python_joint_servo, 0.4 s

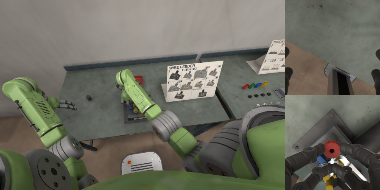R joints -28 -3 69 32 139 120 -153, 492 28 131, 0 1 -100, 77 -64 0, 18, tips 18 -17 145, 18 17 145, -18 4 146, -18 -5 146. L joints 34 -20 83 50 119 149 -156, 419 424 218, 0 0 -100, 49 -87 0, 126, tips 18 74 147, 18 -74 147, -18 -74 147, -18 74 147. Torso joints 848. Base. Head -8 58. Camera 102 -7 830, 52 -8 -85, -14 -99 0
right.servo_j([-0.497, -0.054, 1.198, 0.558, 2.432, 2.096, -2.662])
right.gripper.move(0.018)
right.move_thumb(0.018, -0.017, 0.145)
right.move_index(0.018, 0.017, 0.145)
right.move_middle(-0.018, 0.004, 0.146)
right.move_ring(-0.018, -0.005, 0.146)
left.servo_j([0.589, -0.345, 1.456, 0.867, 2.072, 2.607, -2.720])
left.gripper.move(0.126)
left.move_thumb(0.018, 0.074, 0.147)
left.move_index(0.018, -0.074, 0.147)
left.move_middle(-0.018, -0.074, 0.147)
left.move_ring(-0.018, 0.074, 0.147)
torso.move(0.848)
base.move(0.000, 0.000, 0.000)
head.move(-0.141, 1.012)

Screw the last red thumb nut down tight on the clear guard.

right.servo_j([-0.498, -0.053, 1.197, 0.558, 2.431, 2.096, -2.661])
right.gripper.move(0.003)
right.move_thumb(0.018, 0.016, 0.125)
right.move_index(0.018, -0.029, 0.113)
right.move_middle(-0.018, -0.041, 0.105)
right.move_ring(-0.018, 0.039, 0.106)
head.move(-0.143, 1.009)
